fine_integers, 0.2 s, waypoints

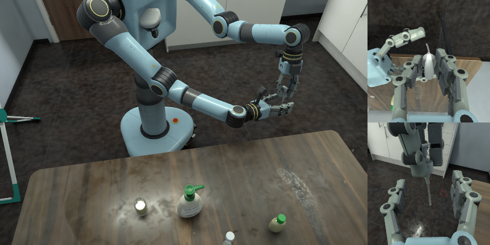R 702 65 841, 45 88 -10, 89 -44 13, 72. L 696 73 875, 15 -17 -97, 71 71 -1, 22. Camera 835 -767 1571, -40 52 -75, 81 59 -2
70188,6515,84126,-16039,-11257,-15647,7186,69580,7333,87488,11185,27072,-1421,2232

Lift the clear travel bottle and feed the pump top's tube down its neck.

69492,4877,84316,-16037,-11252,-15648,7186,69579,7325,87491,11185,27069,-1420,0
